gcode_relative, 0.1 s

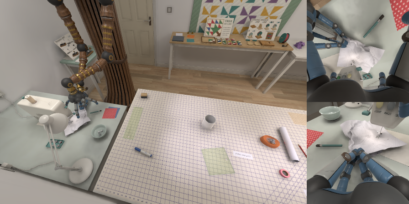R 632 -30 835, 81 43 -41, 8 -76 -64, 0, tips 0 -9 183, 12 -2 184, -2 8 183, -14 1 182. L 661 37 919, 2 -5 -100, -36 93 -5, 195, tips 0 137 159, 138 0 162, 0 -139 162, -138 0 162. Base. Camera 1219 893 1811, -63 -17 -76, -23 97 -4

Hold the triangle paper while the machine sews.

T1 G91 G1 X0.4 Y0.4 Z0.0
